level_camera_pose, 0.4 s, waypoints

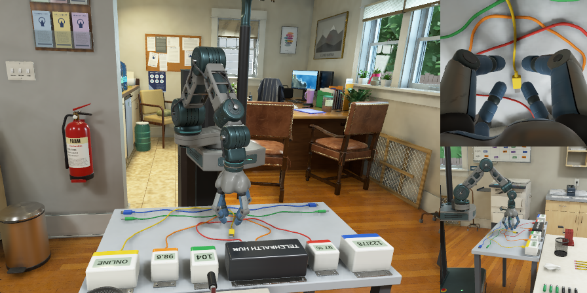R 51 464 876, 0 100 0, 58 0 -82, 41, tips 0 -30 157, 30 0 157, 0 30 157, -30 0 157. Base. Camera 509, 1 26 97, 100 -3 0
R513616469500600500558500418041t500500500i500500500m500500500r500500500 B500500500

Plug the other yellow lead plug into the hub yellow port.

R513623467500600500563500422041
